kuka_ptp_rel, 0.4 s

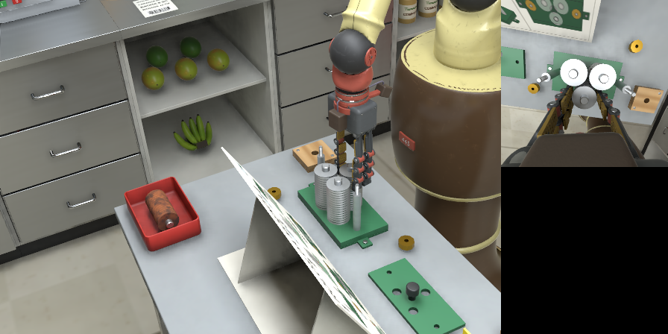R joints -22 8 35 100 0 36 14, 495 188 102, 0 0 -100, 14 -99 0, 47. Torso joints 260. Base. Camera 1118 1111 968, -32 -73 -60, -89 45 -9

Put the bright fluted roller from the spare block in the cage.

PTP_REL {A1 0.00, A2 0.65, A3 0.47, A4 -0.14, A5 -0.14, A6 -0.85, A7 -0.39}
GRIP(56.8)
